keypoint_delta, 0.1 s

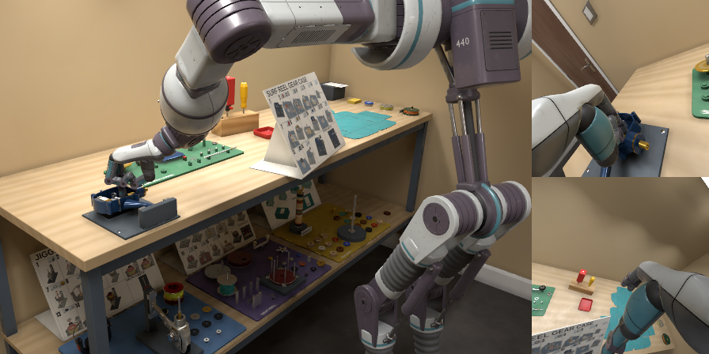R 166 17 1770, 0 100 0, -44 0 90, 119, tips 21 -14 152, 30 130 154, 6 130 155. L -354 529 1196, -26 96 -2, 96 26 8, 0, tips 29 -54 100, 26 -59 153, 8 -54 93. Base. Camera 584, 1 37 93, 100 -3 0

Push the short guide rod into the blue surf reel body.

R500500500t500500500 L501500499t500500499i500500500m500500500 B500500500
